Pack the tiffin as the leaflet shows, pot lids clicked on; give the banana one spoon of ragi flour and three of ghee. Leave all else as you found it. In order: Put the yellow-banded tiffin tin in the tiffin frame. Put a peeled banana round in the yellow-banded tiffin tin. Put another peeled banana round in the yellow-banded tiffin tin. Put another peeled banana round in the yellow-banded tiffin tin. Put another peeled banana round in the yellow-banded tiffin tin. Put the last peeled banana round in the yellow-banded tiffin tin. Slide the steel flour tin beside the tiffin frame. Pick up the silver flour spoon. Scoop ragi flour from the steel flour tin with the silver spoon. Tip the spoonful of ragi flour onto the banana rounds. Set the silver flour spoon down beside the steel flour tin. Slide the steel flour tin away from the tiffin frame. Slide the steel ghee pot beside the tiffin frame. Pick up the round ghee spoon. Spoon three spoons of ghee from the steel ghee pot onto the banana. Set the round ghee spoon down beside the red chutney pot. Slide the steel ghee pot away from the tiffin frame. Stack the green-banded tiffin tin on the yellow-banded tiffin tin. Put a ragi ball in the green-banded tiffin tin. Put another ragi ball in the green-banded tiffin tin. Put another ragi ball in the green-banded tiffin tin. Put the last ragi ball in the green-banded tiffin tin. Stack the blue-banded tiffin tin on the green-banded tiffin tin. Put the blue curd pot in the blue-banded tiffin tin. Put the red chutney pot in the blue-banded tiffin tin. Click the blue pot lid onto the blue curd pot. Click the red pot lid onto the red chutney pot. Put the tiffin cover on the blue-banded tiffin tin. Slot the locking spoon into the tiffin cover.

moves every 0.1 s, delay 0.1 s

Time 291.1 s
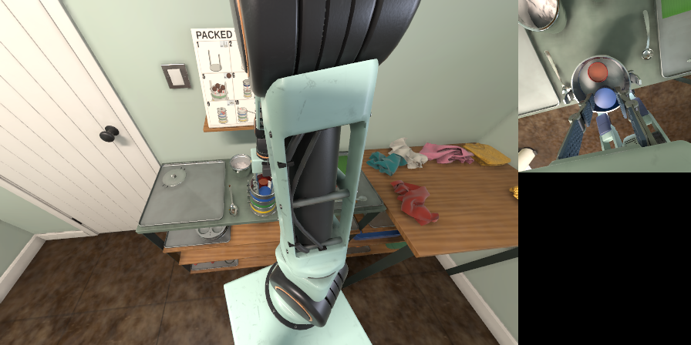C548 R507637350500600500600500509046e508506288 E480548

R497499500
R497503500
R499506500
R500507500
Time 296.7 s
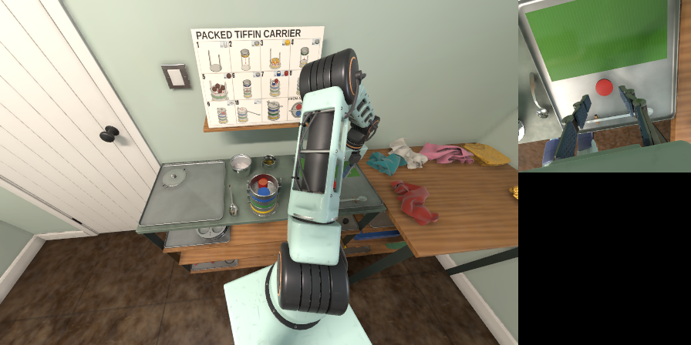C548 R593655381500600500599500515065e535536337 E480548

hold
hold
hold
hold
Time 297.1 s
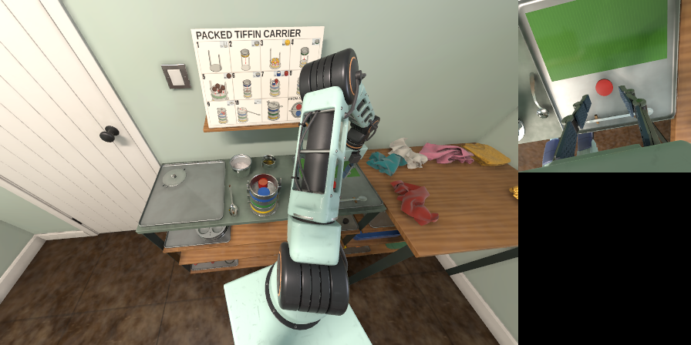C548 R593654381500600500599500515065e535536337 E480548

hold
hold
hold
hold
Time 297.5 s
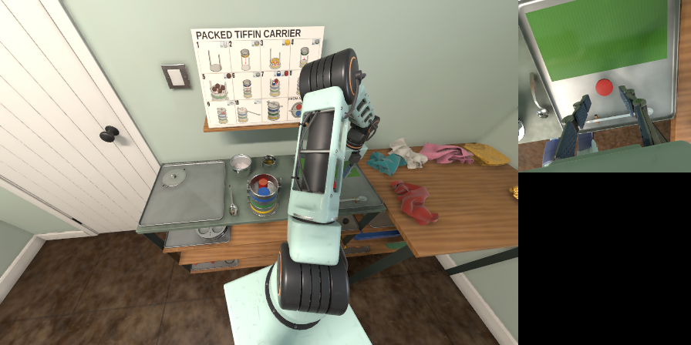C548 R593654381500600500599500515065e535536337 E480548

hold
hold
hold
hold
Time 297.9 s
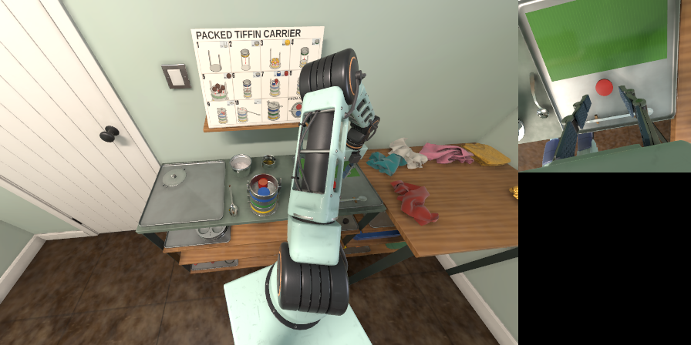C548 R593654381500600500599500515065e535536337 E480548

hold
hold
hold
hold
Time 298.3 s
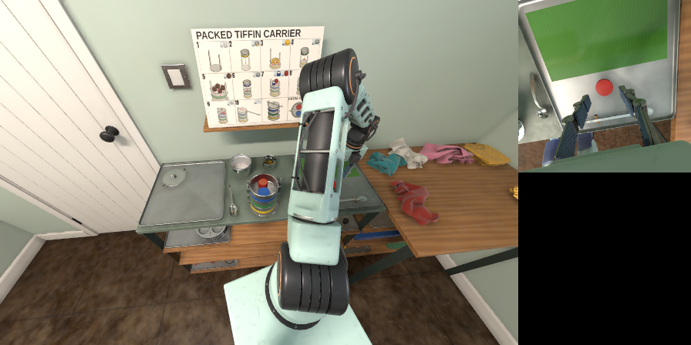C548 R593654381500600500599500515065e535536337 E480548

hold
hold
hold
hold
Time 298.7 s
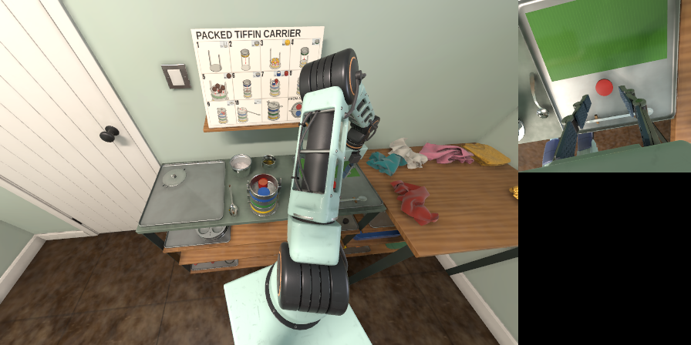C548 R593654381500600500599500515065e535536337 E480548

hold
hold
hold
hold
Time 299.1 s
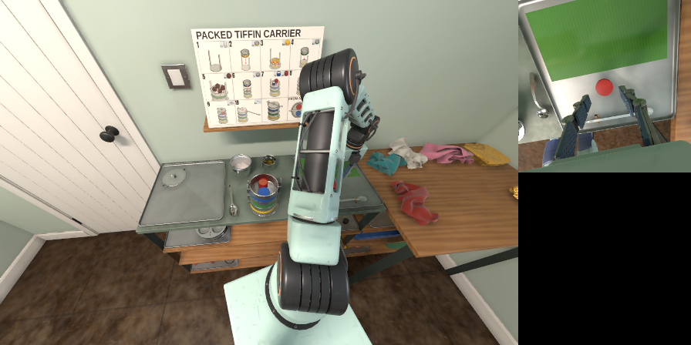C548 R593654381500600500599500515065e535536337 E480548

R500501500
R500508500
R500517500
R500524500
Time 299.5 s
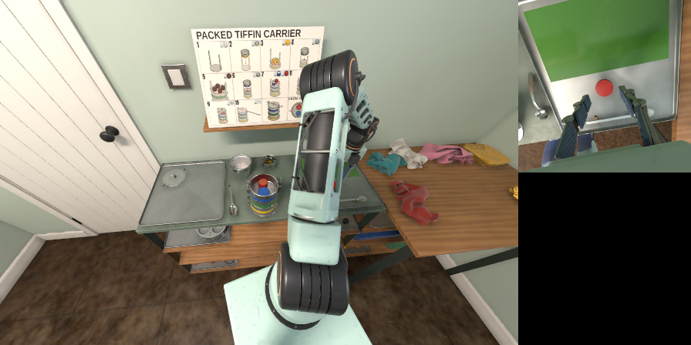C548 R593657382500600500599500515065e535536338 E480548

R500527499
R500523499
R500516500
R500507500
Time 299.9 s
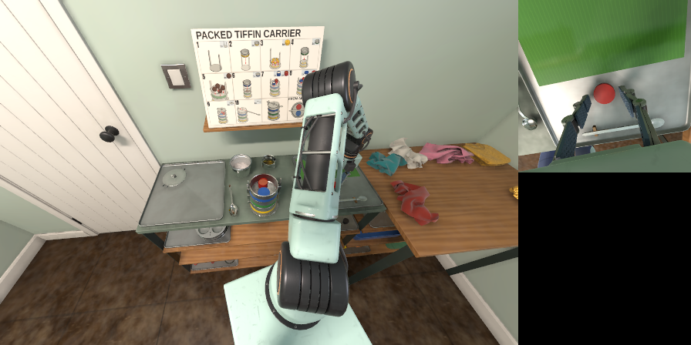C548 R593667381500600500599500515065e537541341 E480548

hold
hold
R500500501500500500472
hold
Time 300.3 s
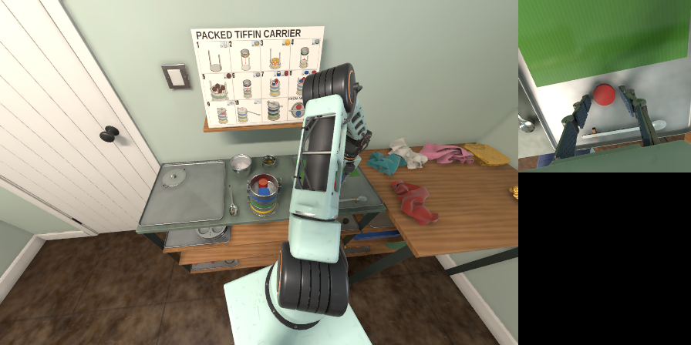C548 R593668381500600500599500515065e538542342 E480548

R500500500
hold
hold
hold
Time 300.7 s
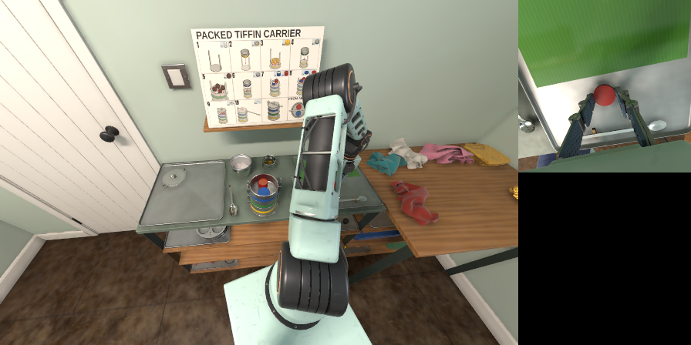C548 R593668381500600500599500515046e538542342 E480548

R499498500
R497490499
R492481498
R477476497
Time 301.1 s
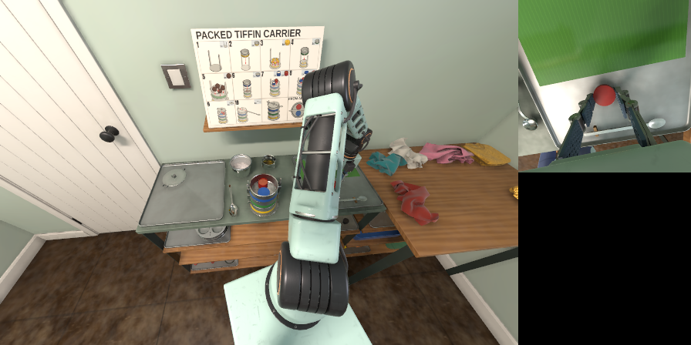C548 R592665381500600500599500515046e537541341 E480548

R464477494e470478486
R457477493499501500500
R456478493
R457478493499501500500
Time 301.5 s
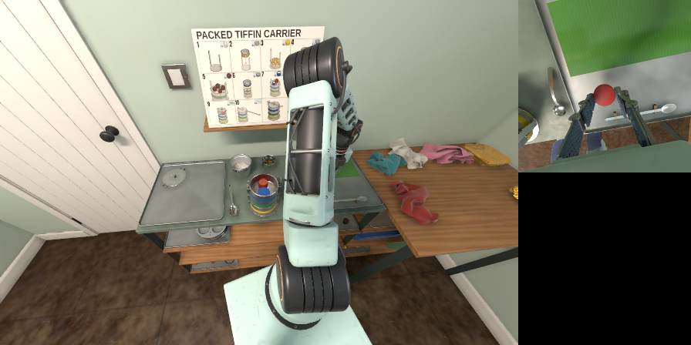C548 R576655379500600501599500514046e526531335 E480548

R456478493
R456478493499501501500
R456477493
R456478493499501500500
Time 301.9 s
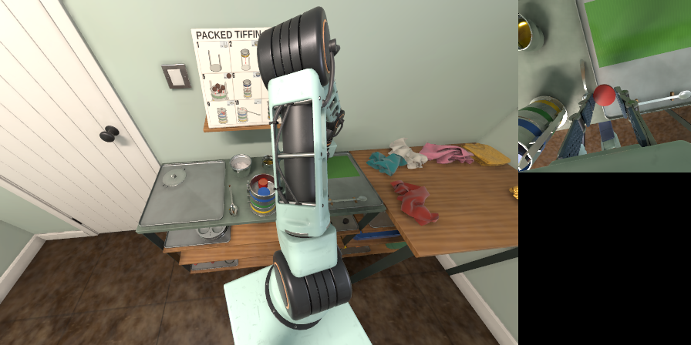C548 R557645376500600500599500513046e515522324 E480548

R456478493500501500500e478485472
R456478493500501500500
R455477493
R457478493499501500500
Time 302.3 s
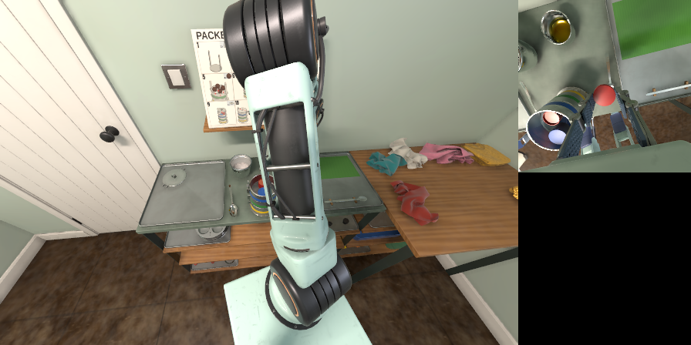C548 R537636373501600501599499512046e506515311 E480548

R457478493
R456478493
R457479493500501501500
R459487493
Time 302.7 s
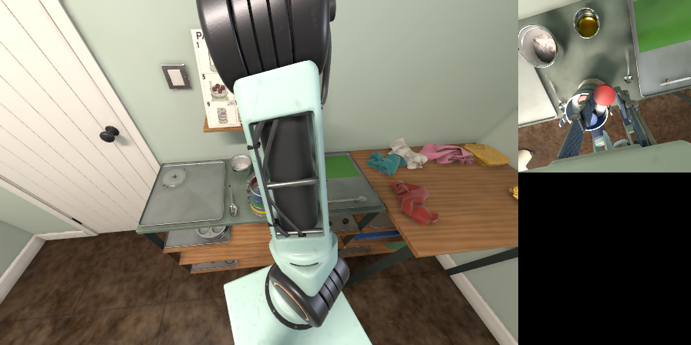C548 R518626369501600500599499511046e503510298 E480548

R465497494
R478508497
R492515499500501500500
R499512500
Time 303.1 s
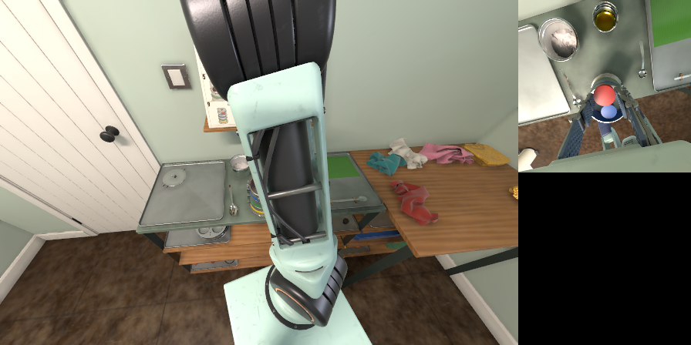C548 R506626367501600500600499510046e501509293 E480548

hold
hold
hold
hold
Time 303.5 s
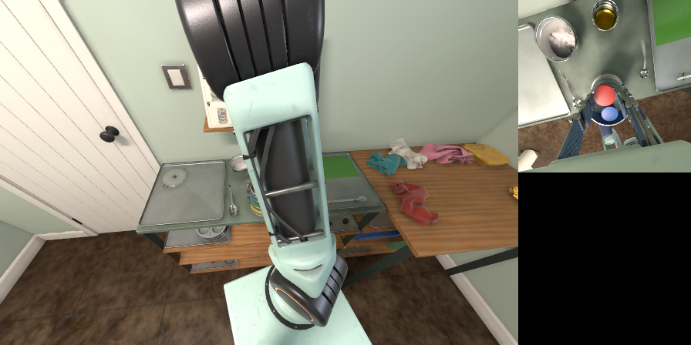C548 R506628367500600500600500509046e500509295 E480548

hold
hold
hold
hold
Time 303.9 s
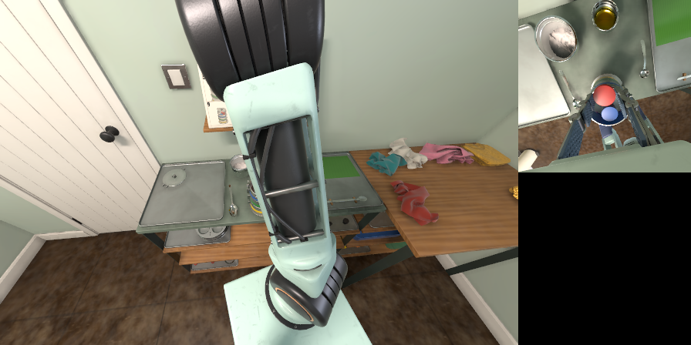C548 R506628367500600500600500509046e500509295 E480548

hold
hold
hold
hold
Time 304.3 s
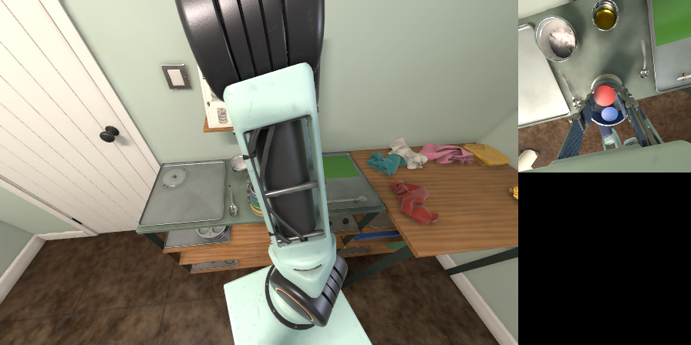C548 R506628367500600500600500509046e500510295 E480548

hold
hold
hold
hold
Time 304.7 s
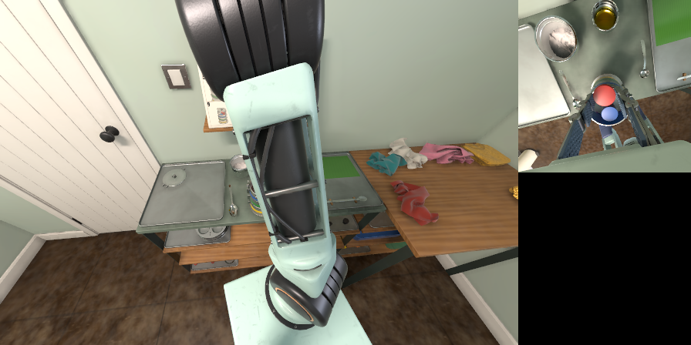C548 R506628367500600500600500509046e500510295 E480548

hold
hold
hold
hold
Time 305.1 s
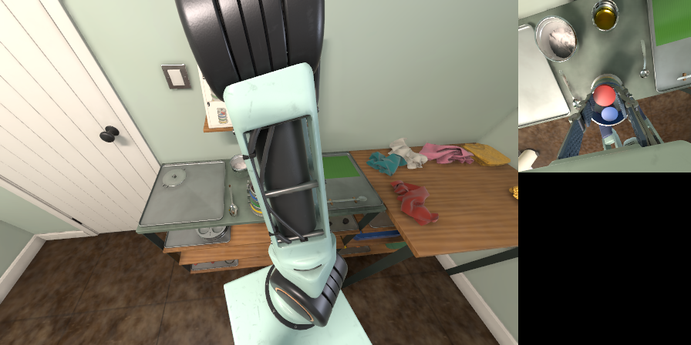C548 R506628367500600500600500509046e500510295 E480548

hold
hold
hold
hold
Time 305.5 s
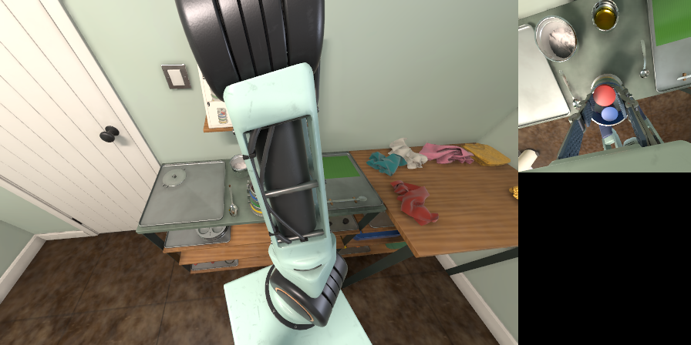C548 R506628367500600500600500509046e500510295 E480548

hold
hold
hold
hold
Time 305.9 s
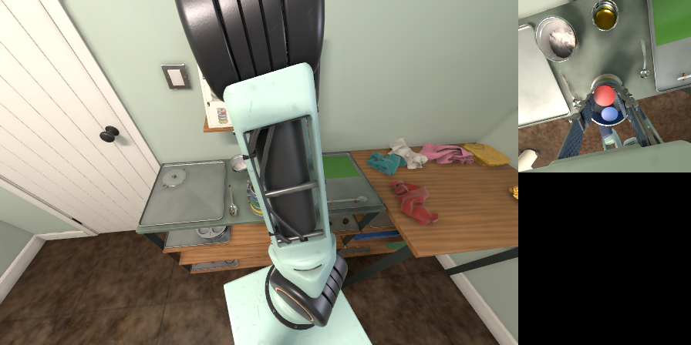C548 R506628367500600500600500509046e500510295 E480548

hold
hold
hold
hold
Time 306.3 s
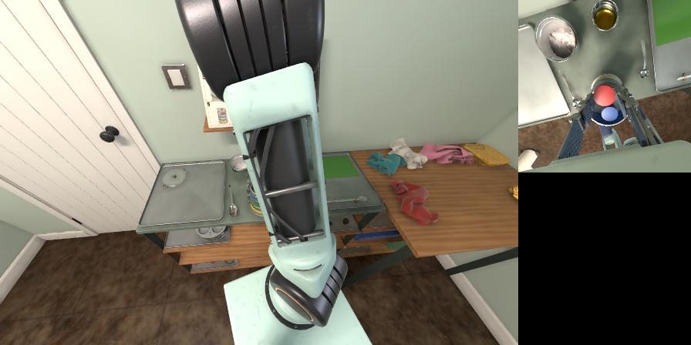C548 R506628367500600500600500509046e500510295 E480548

hold
hold
hold
hold
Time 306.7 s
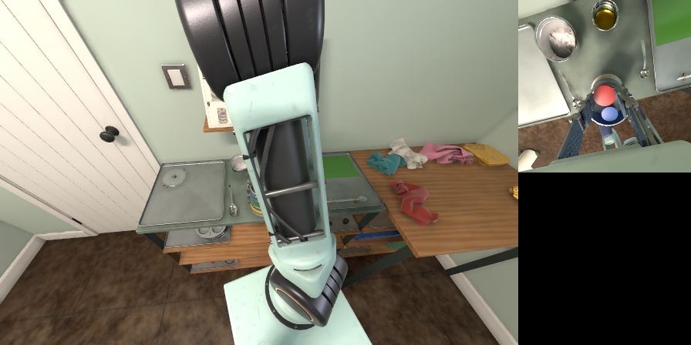C548 R506628367500600500600500509046e500510295 E480548

hold
hold
hold
hold
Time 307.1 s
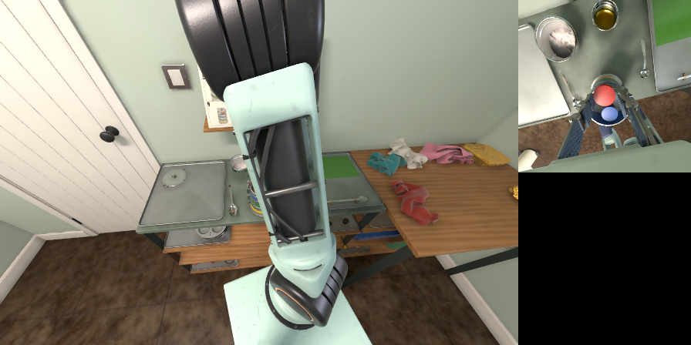C548 R506628367500600500600500509046e500510295 E480548

hold
hold
hold
hold
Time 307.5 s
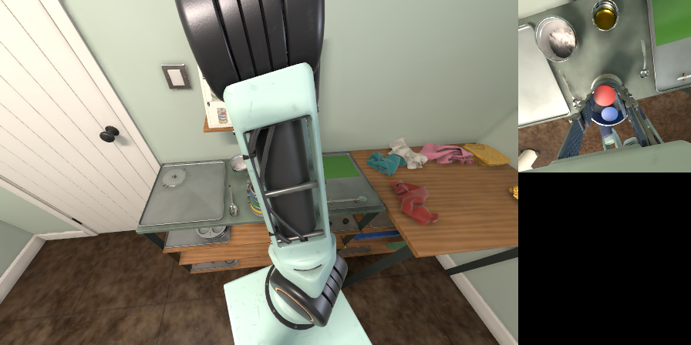C548 R506628367500600500600500509046e500510295 E480548

hold
hold
hold
hold
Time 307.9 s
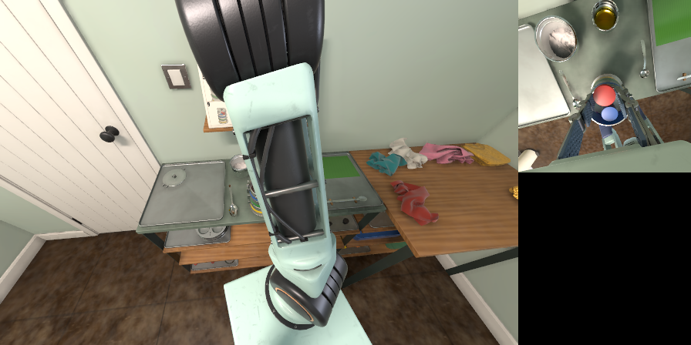C548 R506628367500600500600500509046e500510295 E480548

hold
hold
hold
R500504493
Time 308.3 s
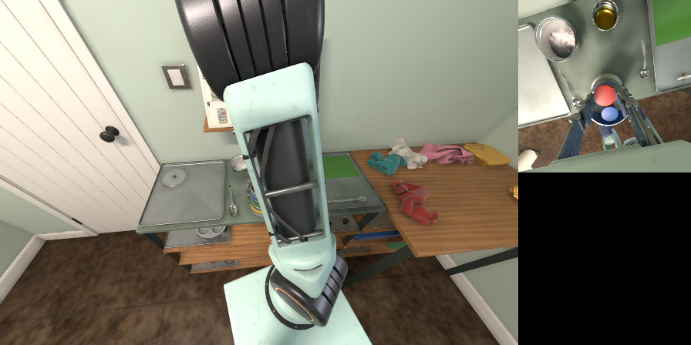C548 R506628367500600500600500509046e500510295 E480548

R500508486
R500510487
R500511492
R500512496
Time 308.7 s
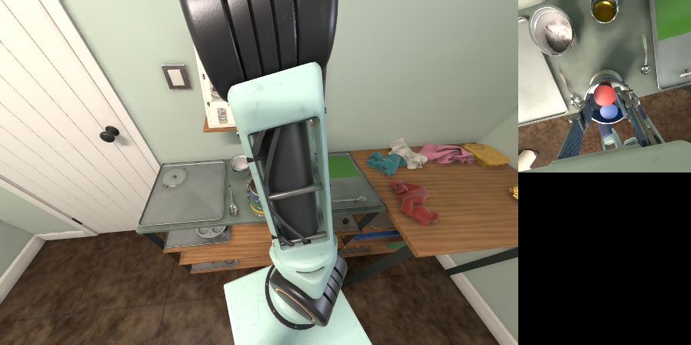C548 R506632363500600500600500509046e501509293 E480548

R500511499
R500510500e493504506
R500509500e493504505
R500508500e495504505
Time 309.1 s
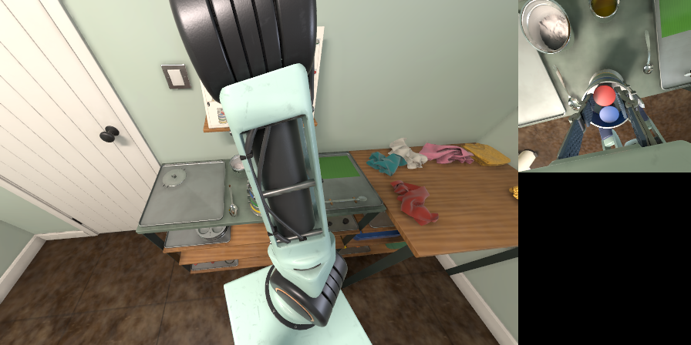C548 R506636362500600500600500509046e499510295 E480548

R500508500
R500510500500500501500
R500512500
R500508500
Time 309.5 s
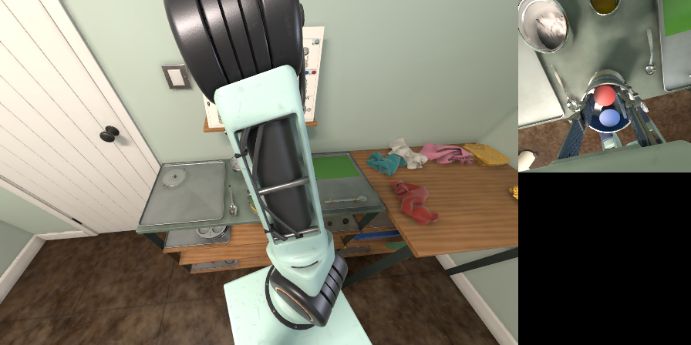C548 R506639363500600500600500509046e497511297 E480548

R499508500
hold
hold
R500502500
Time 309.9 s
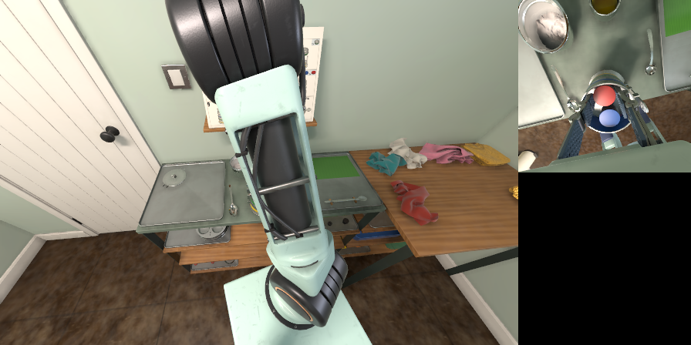C548 R506639363500600501600500509046e497511298 E480548

R500497500
R500494500
R499491500
R498494500
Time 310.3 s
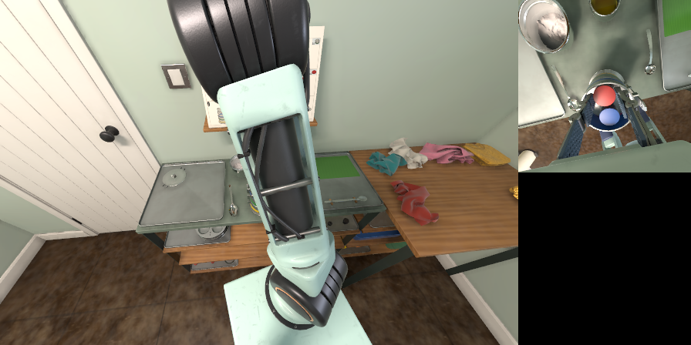C548 R506637362500600500600500509046e498511296 E480548

R497499500
R498504500
R499506500
R500507499
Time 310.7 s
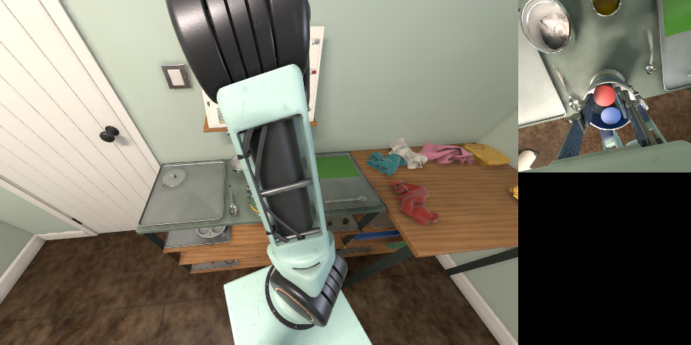C548 R505638362500600500600500509046e498510296 E480548

R500505500
R500503500
hold
hold
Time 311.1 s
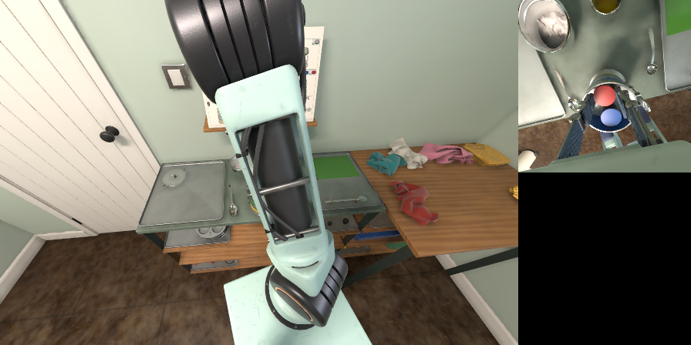C548 R505639362500600500600500509046e497511297 E480548

hold
hold
hold
hold
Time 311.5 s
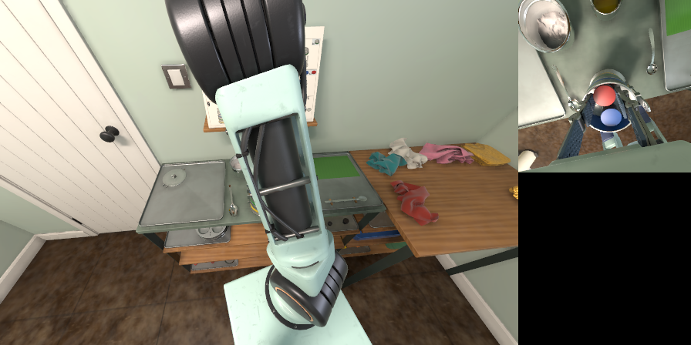C548 R505639362500600500600500509046e497511297 E480548

hold
hold
hold
R500501500500500500514
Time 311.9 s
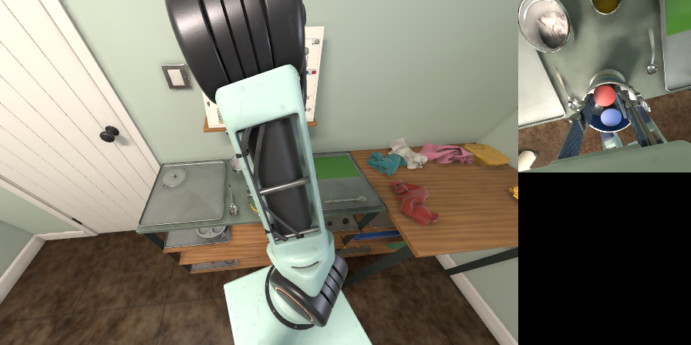C548 R505639362500600500600500509046e497511297 E480548

R500501500500500500506
R500501501
hold
R500494500
